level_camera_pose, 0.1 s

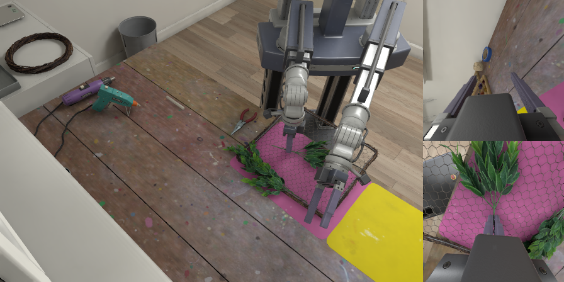R 272 935 758, 9 100 -4, -36 -1 -93, 2. L 270 806 414, -41 45 -79, -16 82 55, 80. Camera 959, 0 76 65, 100 0 0
R568734440509600496464499407002 L567702353459545421484582555080

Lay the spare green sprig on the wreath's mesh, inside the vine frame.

R568734440509600496464499407024
